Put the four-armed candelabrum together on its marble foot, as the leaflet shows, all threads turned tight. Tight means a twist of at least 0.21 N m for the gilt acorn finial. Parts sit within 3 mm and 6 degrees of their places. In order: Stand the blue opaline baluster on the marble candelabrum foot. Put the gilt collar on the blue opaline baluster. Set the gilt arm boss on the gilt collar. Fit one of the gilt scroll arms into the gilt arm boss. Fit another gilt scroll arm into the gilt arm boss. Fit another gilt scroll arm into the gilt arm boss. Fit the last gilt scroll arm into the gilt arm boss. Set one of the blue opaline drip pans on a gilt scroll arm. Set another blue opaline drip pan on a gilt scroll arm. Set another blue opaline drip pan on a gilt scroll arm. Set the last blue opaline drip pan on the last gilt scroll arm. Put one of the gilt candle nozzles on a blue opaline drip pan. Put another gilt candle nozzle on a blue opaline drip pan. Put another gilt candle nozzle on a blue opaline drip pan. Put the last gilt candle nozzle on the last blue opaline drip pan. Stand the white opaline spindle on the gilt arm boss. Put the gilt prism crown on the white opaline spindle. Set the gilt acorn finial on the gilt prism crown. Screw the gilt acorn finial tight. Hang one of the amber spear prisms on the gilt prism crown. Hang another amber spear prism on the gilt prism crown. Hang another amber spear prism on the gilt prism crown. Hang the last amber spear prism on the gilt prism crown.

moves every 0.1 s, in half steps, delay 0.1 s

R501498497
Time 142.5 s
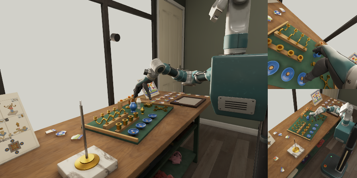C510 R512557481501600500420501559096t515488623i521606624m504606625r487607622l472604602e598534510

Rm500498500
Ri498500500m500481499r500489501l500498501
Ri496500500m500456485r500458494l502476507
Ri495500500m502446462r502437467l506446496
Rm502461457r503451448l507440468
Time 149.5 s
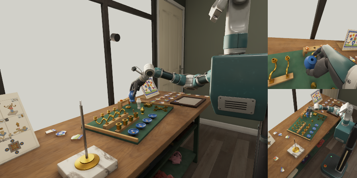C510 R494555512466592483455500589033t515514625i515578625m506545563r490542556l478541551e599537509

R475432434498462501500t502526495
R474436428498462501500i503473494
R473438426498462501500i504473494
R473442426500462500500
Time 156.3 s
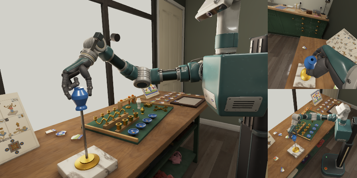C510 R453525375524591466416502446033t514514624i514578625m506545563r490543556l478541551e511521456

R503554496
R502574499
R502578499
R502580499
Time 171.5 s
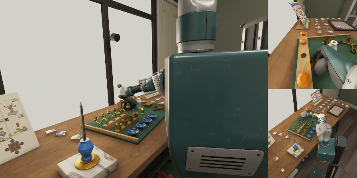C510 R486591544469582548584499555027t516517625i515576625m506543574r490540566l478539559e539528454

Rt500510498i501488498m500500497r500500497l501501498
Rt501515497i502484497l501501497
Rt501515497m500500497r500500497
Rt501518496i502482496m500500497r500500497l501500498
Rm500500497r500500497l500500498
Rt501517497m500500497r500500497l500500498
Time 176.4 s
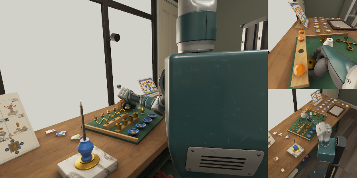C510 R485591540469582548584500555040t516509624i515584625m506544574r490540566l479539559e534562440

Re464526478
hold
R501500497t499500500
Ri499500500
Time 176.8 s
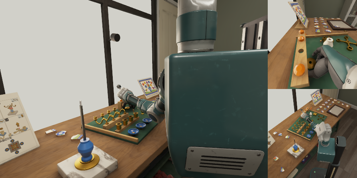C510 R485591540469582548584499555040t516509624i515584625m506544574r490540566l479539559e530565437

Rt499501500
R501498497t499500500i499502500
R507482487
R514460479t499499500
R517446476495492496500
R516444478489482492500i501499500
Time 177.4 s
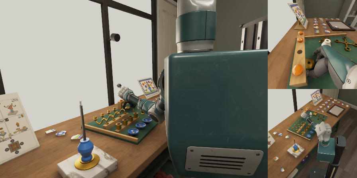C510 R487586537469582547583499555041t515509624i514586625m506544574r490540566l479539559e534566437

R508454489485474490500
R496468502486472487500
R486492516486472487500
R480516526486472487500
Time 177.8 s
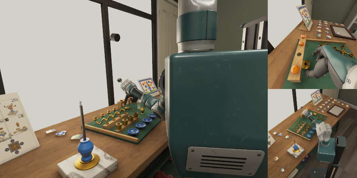C510 R487578535469589533572499570041t515508624i515585625m506544574r490540566l479539559e536560441

R484528522489478488500
R490528512494484492500
R497516504498492496500
hold
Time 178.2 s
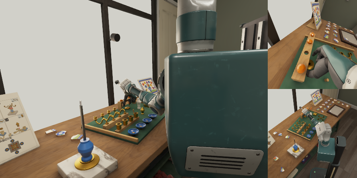C510 R484584540472594521560500580041t515508624i515585625m506544574r490540566l479539559e533557443

hold
R503512496
R504526498
R504528498
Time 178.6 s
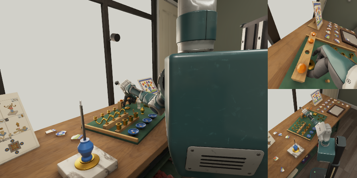C510 R484587539472594521560500580041t515508624i515585625m506544574r490540566l479539559e533558443

R503522496500500500500
R503512496
R501502497
R501498497
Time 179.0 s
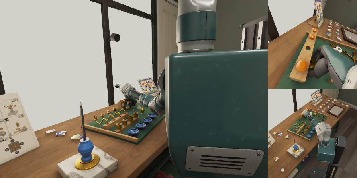C510 R484591540472594521560500580041t515508624i515585625m506544574r490540566l479539559e533559442

hold
Rt501502500i500497500
Rt501508500i500492500
Rt500512500i499488500
Rt500511500i500489500
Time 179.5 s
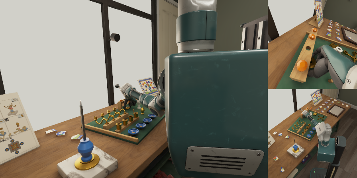C510 R484591540472594521560500580030t515515624i515577625m506544574r490540566l479539559e533559442

Rt500509500i500499500
Rt500503499i501494499m500500499r500500499
Rt501510498i502486497m500500497r500500497l500500497
Rt501515496i502479495
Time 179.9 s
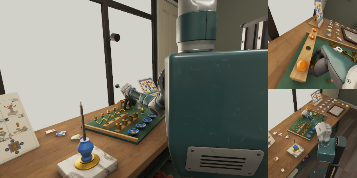C510 R484591540472594521560500580026t515518624i515574625m506544573r490540565l479539559e532559442

Rt501517497i502481496m500500497r500500497
Rt501520496i502480495m500500497r500500497l501501498
Rm500500497r500500497l501501498
Rm500500497r500500497l500501498
Rm500500497r500500497l500500498
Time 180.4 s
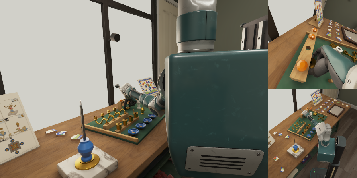C510 R484591540472594521560500580025t515518624i515573625m506544568r490540561l479540555e533559442

R503494496
R504476491m500500497r500501498l500501498
R507456483e517492507
R512446453500496500500
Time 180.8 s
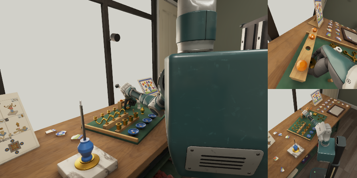C510 R484588539472594521560500580025t515518624i515573625m506544565r490540558l479541552e535558442

R518446423500492500500t502520496m500501498r499501499l500501499
R512448403500486500500
R502450397500480500500
R491454396498472501500r500502499
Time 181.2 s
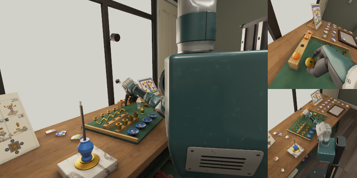C510 R486577522471594520554499584026t515518624i515573625m506545562r490541557l478542551e545565438

R484456396498466501500e531518482
R477456397500464500500e527510486
R472456399499462498500e516506492
R469456401497462499500e506504495
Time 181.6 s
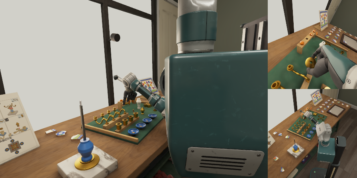C510 R482568500467594512532499595026t515518624i515573625m506545562r490543556l478542551e551568434

R464454401498462501500e500502500
R462452402498462501500e494496505
R459452404500460500500
R457450405500460500500
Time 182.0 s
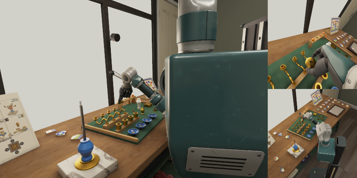C510 R473559479465594502505500600026t515518624i515573625m506545562r490543556l478542551e550567435

R457450405498462501500e486470525
R455448406498462501500e501446540
R455450406498460501500e495442541
R455448406498460501500
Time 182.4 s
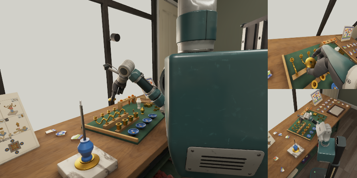C510 R464549459467594492477500597026t515518624i515573625m506545562r490543556l478542551e548558442

R452446408498462501500
R452446408501462502500
R452446408501462502500
R454446411498462501500
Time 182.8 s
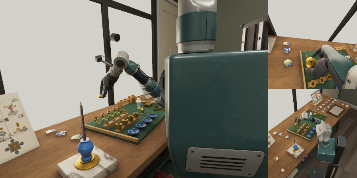C510 R454539440470594483451500587026t515518624i515573625m506545562r490543556l478542551e539544449

R455448415498464501500
R459452418498466501500
R459452422496468502500e420490494
R456452419496466502500e399506480
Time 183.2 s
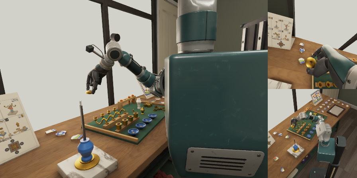C510 R445529422476594476431501572026t515518624i515573625m506545562r490543556l478542551e525535452

R454450413499464503500e393502473
R456446408501462502500
R455446406500462500500t503520496
R455448406498464501500
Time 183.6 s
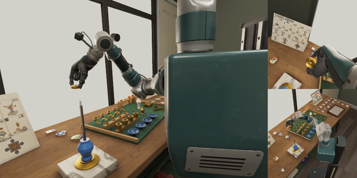C510 R435519404483594470414501551026t515518624i515573625m506545562r490543556l478542551e501533445

R456450408498464501500
R458450407498462501500
R457450405501462502500
R457452405501464502500
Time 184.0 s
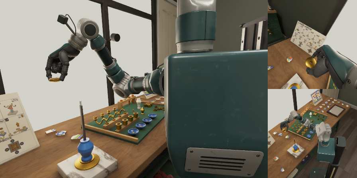C510 R425508384493594466403502525026t516518624i515573625m506545562r490543556l478542551e481527433

R459454404498464501500
R461454403498464501500
R460456401498462501500
R460458399499462503500
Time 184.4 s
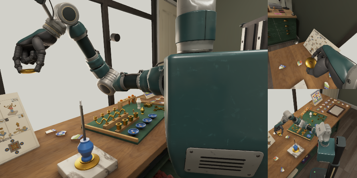C510 R415499364502594465400502498026t516518624i515573625m506545562r490543556l478542551e467518418

R462462398501464502500
R464462397500464500500
R466466396498464501500e472452429
R468472395498466501500e481438438
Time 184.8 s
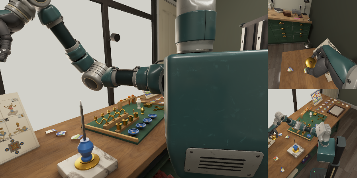C510 R406491342513594467405502470026t516518624i515573625m506545562r490543556l478542551e458508402

R468476395498470501500e489432440
R468482392499476503500e489442427
R472494391499482503500e488464413
R478508403500488500500e490480421
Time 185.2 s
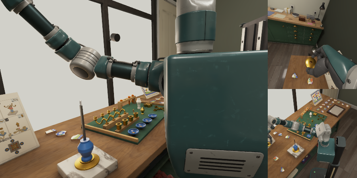C510 R399487320519593470413502450026t516518624i515573625m506545562r490543556l478542551e455495385

R485524429e496496453
R493526461498500501500e496504484
R500514487e498508496
hold
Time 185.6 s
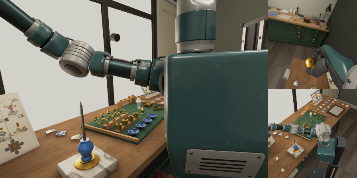C510 R395491307521593471415502447026t516518624i515573625m506545562r490543556l478542551e454495379

R504498498
hold
hold
hold
R503500501
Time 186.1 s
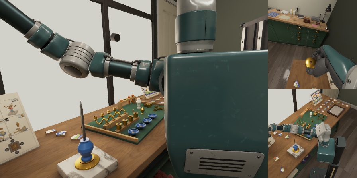C510 R395491307520593470415501447026t516518624i515573625m506545562r490543556l478542551e454495379

hold
hold
hold
B499498500
Rt501520496 B495492500
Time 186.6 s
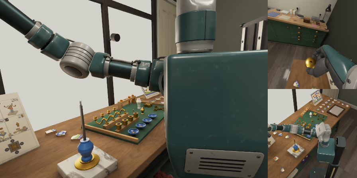C510 R395491307520593470415502447026t516518624i515573625m506545562r490543556l478542551e454496380

B490483500
B485474500
B480466500
B475459500
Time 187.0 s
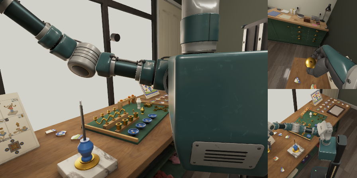C510 R403491316520593470415502447026t515518624i515573625m506545562r490543556l478542551e462496389

B472452500
B469448500
B467445499
B466443499
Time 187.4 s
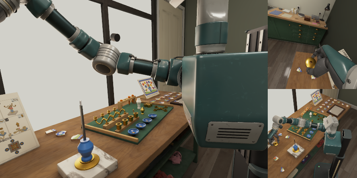C510 R420491335520593470415502447026t515518624i515573625m506545562r490543556l478542551e479496408

B466442500
B467443500
B468446500
B470450500
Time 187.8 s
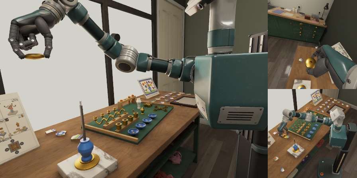C510 R439491358520593470415501447026t515518624i515573625m506545562r490543556l478542551e498496430

B473455500
B477461500
B481468500
B486476500
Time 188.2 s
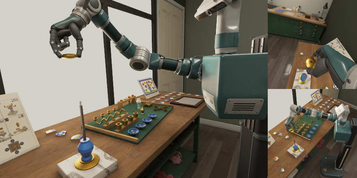C510 R452491373520593470415501447026t515518624i515573625m506545562r490543556l478542551e511496445

B492485500
hold
hold
hold
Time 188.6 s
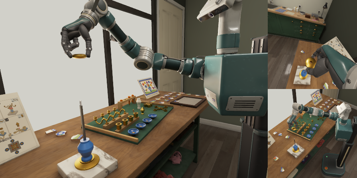C510 R454492376520593470415501447026t515518624i515573625m506545562r490543556l478542551e514495448

hold
hold
hold
hold
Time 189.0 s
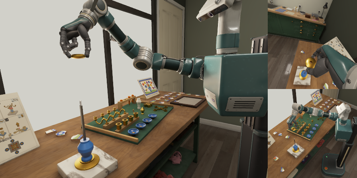C510 R455491376520593470415501447026t515518624i515573625m506545562r490543556l478542551e513496448

hold
hold
R501528497
R500560496
R495582496
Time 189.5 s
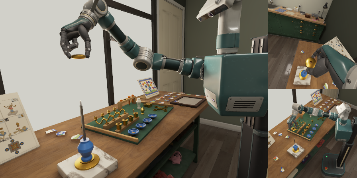C510 R454496376520593470415501447026t515518624i515573625m506545562r490543556l478542551e513501450

R496586493
R496590493
R497588495
R497576495
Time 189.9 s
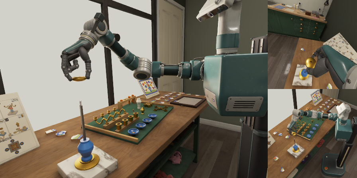C510 R453515375520593470415502447026t515518624i515573625m506545562r490543556l478542551e512514454

R500558496
R501532497e502514508
Re500498504
hold
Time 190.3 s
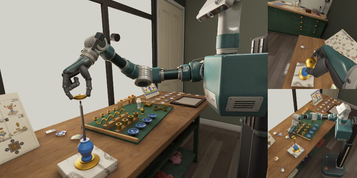C510 R453526375520593470415502447026t515518624i515573625m506545562r490543556l478542551e513519456

R503498496
hold
hold
hold
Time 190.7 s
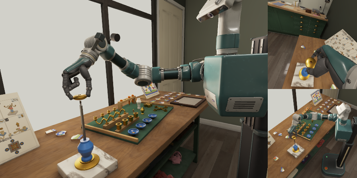C510 R453525374520593470415502447026t515518624i515573625m506545562r490543556l478542551e513519455

R501500497
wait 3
R504504498
R504512498502500499500
R502520499
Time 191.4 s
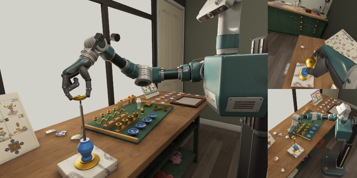C510 R453526374520593470415502447026t515518624i515573625m506545562r490543556l478542551e513520455

R502520499
R504520498
R504520498
R502520499
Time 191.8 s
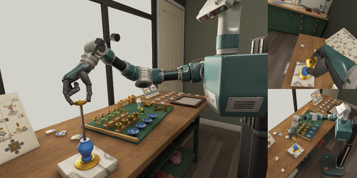C510 R453531374521593471415502447026t515518624i515573625m506545562r490543556l478542551e513523456

R501518497
R501512497
hold
hold
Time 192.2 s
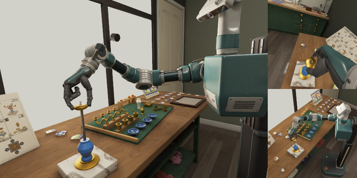C510 R453534374521593471415502447026t515518624i515573625m506545562r490543556l478542551e514524456

hold
R503524496
R503552496
R501574497
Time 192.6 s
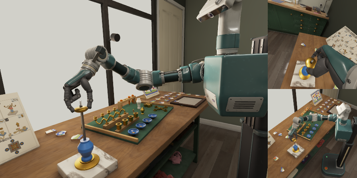C510 R453540374521593471415502447026t515518624i515573625m506545562r490543556l478542551e514528457

R501578497
R503578496
R503574496501500502500
R503558496
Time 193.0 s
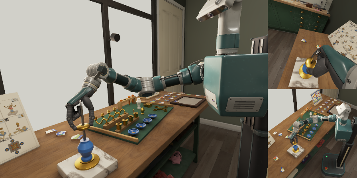C510 R453557374521594471415502447026t515518624i515573625m506545562r490543556l478542551e517538458

R504538498
R502524499
R501520497
R501510497
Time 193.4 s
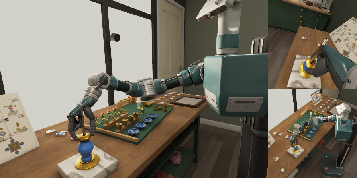C510 R453564374520594471416502447026t515518624i515573625m506545562r490543556l478542551e518542458

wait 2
Rt502516497i502486497
Rt501505499i501495499
R503502496t500499500i500501500
Rt500499500i500501500
Rt500499500i500502500
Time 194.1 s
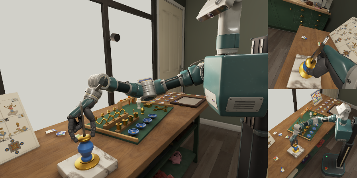C510 R453564374520594471415502447029t515516624i515574625m506545562r490543556l478542551e518542458

Rt500498500i500502500
Rt500495500i500506500m500500502r500499501l500499501
Rt500493500i500508500m500499506r500500503
Rt500496500m500498507r500499504l500498503
Rm500499507r500498507l501498506
